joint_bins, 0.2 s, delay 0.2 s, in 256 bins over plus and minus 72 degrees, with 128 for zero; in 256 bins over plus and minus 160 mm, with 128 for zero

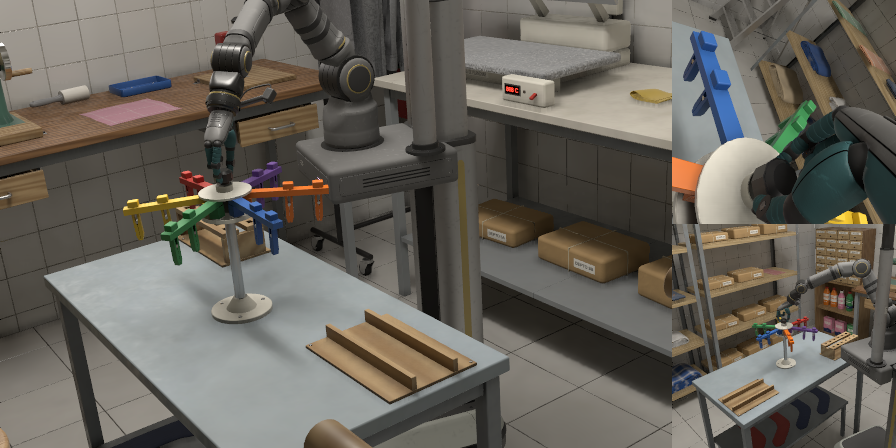R joints -14 28 37 91 -24 31 9, 431 386 280, 0 -1 -100, 64 77 -1, 17, tips 12 19 104, 13 60 105, 5 37 56. Torso joints 581. Base. Camera 685 2015 775, -25 -90 -35, -95 30 -9

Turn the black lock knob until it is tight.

114 138 121 112 120 158 169 5 128 128 128 128 128 128 128 128 127 128 128 128 128
